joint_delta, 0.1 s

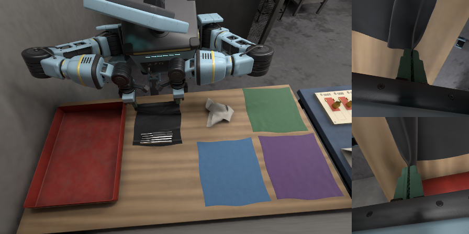R joints 150 44 -105 133 -73 80 -4, 367 -163 917, 0 0 -100, 100 -1 0, 2. L joints 139 25 -94 124 -76 84 8, 367 55 915, 1 0 -100, -100 0 -1, 2. Torso joints 325. Base. Camera 862 28 1597, -51 1 -86, 8 100 -4

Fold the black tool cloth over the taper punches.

R490503491541481482537502 L489496491535481485538502 B500500500
